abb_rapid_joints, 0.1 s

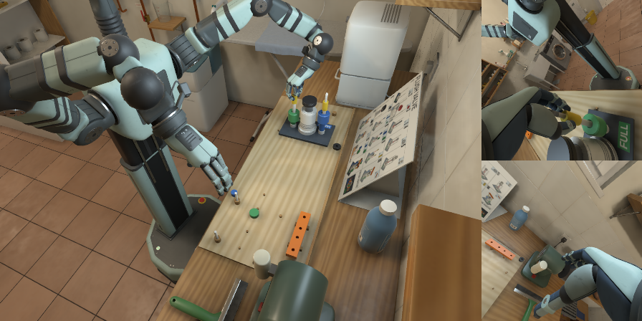R joints 153 28 54 89 67 -23 -31, 538 -188 418, 0 0 -100, 100 0 0, 81, tips 13 -10 103, 18 89 104, 3 90 105, -11 90 102. L joints 131 37 -27 73 -71 -74 -93, 410 399 174, 1 -5 -100, 40 92 -4, 14, tips 13 -25 104, 20 -52 105, 5 -51 106, -9 -36 46. Torso joints 828. Base. Camera 852 -433 883, -45 49 -75, 80 59 -9
T_ROB_R: MoveAbsJ [152.5,27.9,54.2,89.1,67.2,-22.7,-31.4], vmax, fine, tool0;
T_ROB_R: g_MoveTo 80.6;
T_ROB_R: Set_thumb [12.5,-10.3,103.3];
T_ROB_R: Set_index [17.8,89.0,104.3];
T_ROB_R: Set_middle [3.3,89.6,105.3];
T_ROB_R: Set_ring [-10.6,89.9,102.2];
T_ROB_L: MoveAbsJ [130.7,36.9,-26.5,73.3,-71.0,-74.1,-93.0], vmax, fine, tool0;
T_ROB_L: g_MoveTo 13.8;
T_ROB_L: Set_thumb [12.5,-24.8,104.4];
T_ROB_L: Set_index [20.3,-51.7,105.4];
T_ROB_L: Set_middle [4.9,-50.8,105.8];
T_ROB_L: Set_ring [-8.7,-36.3,46.4];
Set_torso [828.1];
Set_base [0.0,0.0,0.0];

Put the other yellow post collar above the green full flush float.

T_ROB_R: MoveAbsJ [152.6,28.0,54.2,89.1,67.2,-22.7,-31.4], vmax, fine, tool0;
T_ROB_L: MoveAbsJ [132.3,35.7,-27.6,73.9,-70.9,-74.6,-92.2], vmax, fine, tool0;
T_ROB_L: g_MoveTo 14.0;
T_ROB_L: Set_thumb [12.6,-25.7,104.0];
T_ROB_L: Set_index [20.0,-51.9,105.1];
T_ROB_L: Set_middle [4.9,-51.8,105.8];
Set_base [-0.1,-0.1,0.0];
